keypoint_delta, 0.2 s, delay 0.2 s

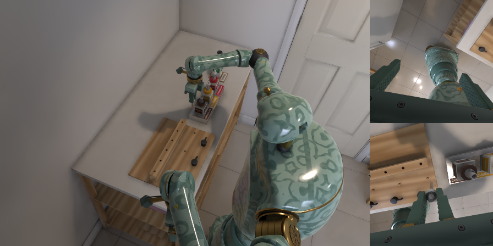R 69 1056 1016, 0 100 -1, 39 1 92, 19. L 2 884 348, 0 100 0, 15 0 99, 110. Base. Camera 1292, 2 77 63, 100 -3 0

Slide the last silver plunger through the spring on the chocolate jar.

R547494580503501506499500497 L500500500 B500500500
